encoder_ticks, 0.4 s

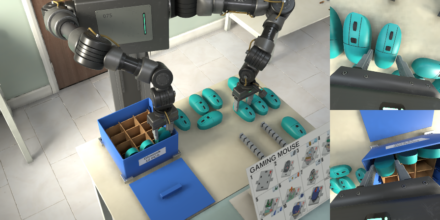R joints 105 -17 -120 79 -59 21 -13, 482 84 960, -1 -1 -100, 36 -93 0, 53. L joints 91 79 -123 123 -62 -16 -29, 307 479 856, -1 0 -100, 37 -93 0, 66. Torso joints 783. Base. Camera 1390 -48 2078, -67 11 -73, 18 98 -2
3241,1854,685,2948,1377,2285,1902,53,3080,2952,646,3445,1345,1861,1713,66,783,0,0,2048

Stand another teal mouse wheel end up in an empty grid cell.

3186,1849,679,2921,1369,2245,1880,44,3047,2937,635,3422,1389,1846,1695,66,784,0,0,2048
